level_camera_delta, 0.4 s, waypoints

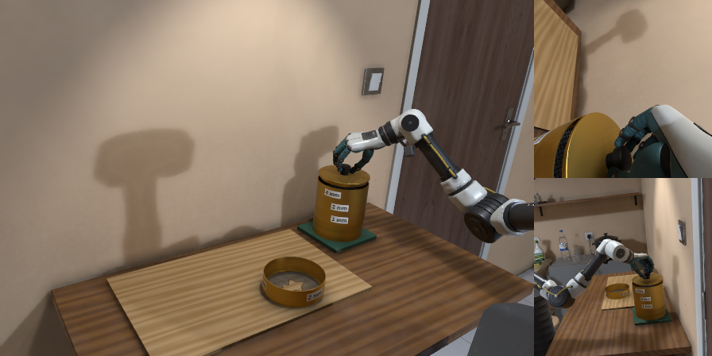R 256 430 1233, -29 90 34, -96 -26 -12, 25, tips 15 27 124, 21 66 125, 4 68 125, -13 62 122, -28 64 110. Base. Camera 654, 2 36 93, 100 -6 0

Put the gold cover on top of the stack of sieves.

R500512499498500500485t500512497i500495499m500493497l500500500 B500500500
